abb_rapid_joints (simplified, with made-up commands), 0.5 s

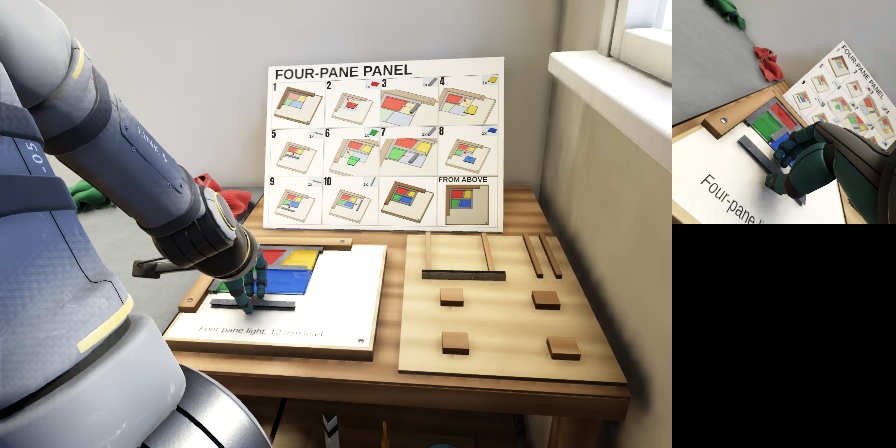R joints -71 23 -56 134 -2 -9 28, 465 95 893, 14 -1 -99, 99 -3 14, 19, tips 13 24 104, 20 55 105, 5 55 106. Torso joints 540. Base. Camera -72 -123 1269, 88 16 -44, 14 -99 -7
MoveAbsJ [-71.3,22.5,-56.1,134.4,-1.6,-9.1,28.1], v10, fine, tool0;
g_MoveTo 18.5;
Set_thumb [12.7,23.8,104.5];
Set_index [20.4,55.0,105.1];
Set_middle [5.1,54.8,105.7];
Set_torso [540.0];
Set_base [0.0,0.0,0.0];

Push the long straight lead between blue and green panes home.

MoveAbsJ [-71.8,27.8,-56.4,135.7,3.9,-21.7,25.6], v50, fine, tool0;
Set_thumb [12.7,23.9,104.5];
Set_middle [5.1,54.9,105.6];
Set_base [-0.1,-0.1,0.0];
